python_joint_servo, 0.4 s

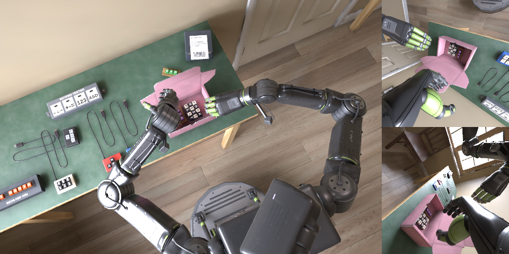R joints 65 46 -64 113 82 -51 -45, 479 -59 190, 49 16 -86, -13 99 12, 46, tips 15 19 124, 21 78 125, 4 80 125, -12 80 122, -27 82 109. L joints 76 32 -52 107 57 -99 -58, 545 157 299, 69 45 -56, -2 80 61, 50, tips 15 -14 125, 21 -79 126, 4 -79 125, -12 -80 122, -28 -82 109. Torso joints 446. Base. Camera 146 178 1349, 25 -9 -96, -40 -91 -2
right.servo_j([1.130, 0.805, -1.121, 1.977, 1.423, -0.891, -0.794])
right.gripper.move(0.046)
right.move_thumb(0.015, 0.019, 0.124)
right.move_index(0.021, 0.078, 0.125)
right.move_middle(0.004, 0.080, 0.125)
right.move_ring(-0.012, 0.080, 0.122)
right.move_little(-0.027, 0.082, 0.109)
left.servo_j([1.323, 0.565, -0.915, 1.873, 0.987, -1.736, -1.007])
left.gripper.move(0.050)
left.move_thumb(0.015, -0.014, 0.125)
left.move_index(0.021, -0.079, 0.126)
left.move_middle(0.004, -0.079, 0.125)
left.move_ring(-0.012, -0.080, 0.122)
left.move_little(-0.028, -0.082, 0.109)
torso.move(0.446)
base.move(0.000, 0.000, 0.000)

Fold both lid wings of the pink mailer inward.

right.servo_j([1.163, 0.764, -1.081, 1.794, 1.673, -0.991, -1.154])
right.gripper.move(0.050)
right.move_thumb(0.015, 0.014, 0.124)
right.move_index(0.021, 0.079, 0.125)
right.move_middle(0.004, 0.079, 0.125)
left.servo_j([1.246, 0.654, -1.042, 1.955, 0.812, -1.525, -1.271])
left.move_index(0.021, -0.080, 0.126)
